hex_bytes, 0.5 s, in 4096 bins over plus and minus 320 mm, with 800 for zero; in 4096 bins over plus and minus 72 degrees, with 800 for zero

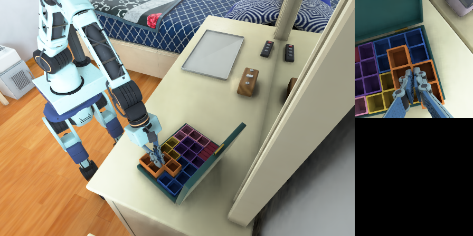R -69 685 383, 27 93 -24, -67 1 -74, 3. Base. Camera 765, 0 76 65, 100 1 0

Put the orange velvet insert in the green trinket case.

7E97FA843800800800FFE800800800
